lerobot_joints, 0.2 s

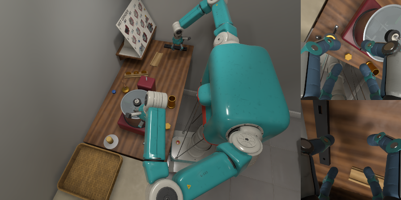R joints 34 103 -74 103 79 -55 -23, 269 -643 958, -7 -26 -96, 74 63 -23, 68, tips 0 -41 123, 41 0 123, 0 41 123, -41 0 123. L joints 84 57 -58 123 87 -91 -116, 412 150 1200, 29 -10 -95, 89 -32 31, 46, tips 0 30 123, 30 0 123, 0 -30 123, -30 0 123. Torso joints 578. Base. Camera 305 456 1885, 11 -51 -85, -99 -13 -5
{"right_j1.pos": 33.8, "right_j2.pos": 103.2, "right_j3.pos": -73.9, "right_j4.pos": 103.2, "right_j5.pos": 79.3, "right_j6.pos": -55.2, "right_j7.pos": -22.7, "right_grip.pos": 54, "right_thumb_x.pos": 0.0, "right_thumb_y.pos": -40.9, "right_thumb_z.pos": 123.0, "right_index_x.pos": 40.6, "right_index_y.pos": 0.0, "right_index_z.pos": 123.1, "right_middle_x.pos": 0.0, "right_middle_y.pos": 40.6, "right_middle_z.pos": 123.5, "right_ring_x.pos": -41.2, "right_ring_y.pos": 0.0, "right_ring_z.pos": 123.5, "left_j1.pos": 83.9, "left_j2.pos": 56.6, "left_j3.pos": -58.4, "left_j4.pos": 123.1, "left_j5.pos": 86.6, "left_j6.pos": -91.2, "left_j7.pos": -115.8, "left_grip.pos": 36, "left_thumb_x.pos": 0.0, "left_thumb_y.pos": 29.8, "left_thumb_z.pos": 122.9, "left_index_x.pos": 29.6, "left_index_y.pos": 0.0, "left_index_z.pos": 123.2, "left_middle_x.pos": 0.0, "left_middle_y.pos": -29.6, "left_middle_z.pos": 122.9, "left_ring_x.pos": -29.9, "left_ring_y.pos": 0.0, "left_ring_z.pos": 123.0, "t1.pos": 577.6, "forward.pos": 0.0, "left.pos": 0.0, "turn_left.pos": 0.0}

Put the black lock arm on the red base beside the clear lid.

{"right_j1.pos": 29.7, "right_j2.pos": 103.6, "right_j3.pos": -75.8, "right_j4.pos": 95.7, "right_j5.pos": 83.5, "right_j6.pos": -46.7, "right_j7.pos": -28.5, "right_grip.pos": 54, "right_thumb_x.pos": 0.0, "right_thumb_y.pos": -40.5, "right_thumb_z.pos": 123.0, "right_index_x.pos": 40.9, "right_index_y.pos": 0.0, "right_index_z.pos": 123.1, "right_middle_x.pos": 0.0, "right_middle_y.pos": 40.5, "right_middle_z.pos": 123.5, "right_ring_x.pos": -41.1, "right_ring_y.pos": 0.0, "right_ring_z.pos": 123.6, "left_j1.pos": 83.9, "left_j2.pos": 56.6, "left_j3.pos": -58.4, "left_j4.pos": 123.1, "left_j5.pos": 86.6, "left_j6.pos": -91.2, "left_j7.pos": -115.8, "left_grip.pos": 36, "left_thumb_x.pos": 0.0, "left_thumb_y.pos": 29.9, "left_thumb_z.pos": 122.7, "left_index_x.pos": 29.7, "left_index_y.pos": 0.0, "left_index_z.pos": 123.0, "left_middle_x.pos": 0.0, "left_middle_y.pos": -29.9, "left_middle_z.pos": 122.6, "left_ring_x.pos": -29.6, "left_ring_y.pos": 0.0, "left_ring_z.pos": 122.9, "t1.pos": 577.6, "forward.pos": 0.2, "left.pos": 0.0, "turn_left.pos": 0.0}
